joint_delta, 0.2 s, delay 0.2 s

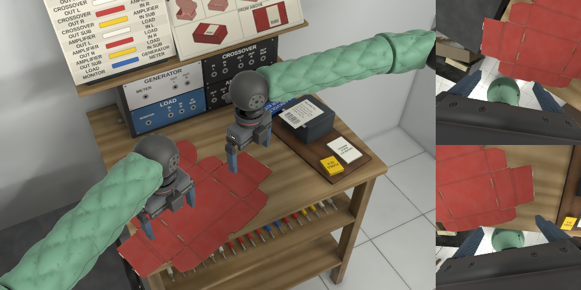R joints 93 47 -90 113 93 -91 66, 711 -168 158, 0 0 -100, 1 -100 0, 110. L joints 101 39 -100 112 97 -84 72, 711 93 159, 0 0 -100, 1 -100 0, 110. Torso joints 566. Base. Camera 211 362 968, 52 -45 -73, -69 -72 -6

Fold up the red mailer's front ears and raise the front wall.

R456501482517455543523490 L459500479515457539513490 T503 B500500500
